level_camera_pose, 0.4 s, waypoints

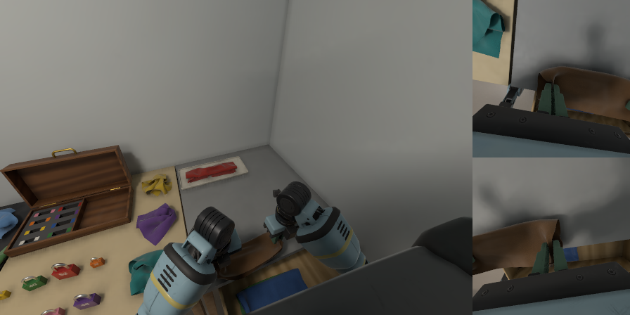R 138 578 308, -8 100 0, 92 7 38, 10. L -41 578 239, 4 100 6, 92 -6 38, 3. Base. Head -17 37. Camera 1457, 0 60 80, 100 0 0
R534644327492600500592507538010 L490645310504600506592494538003 B500500500 E500500

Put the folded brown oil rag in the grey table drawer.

R554650309497600497593504537008 L509651292504600501593496536003
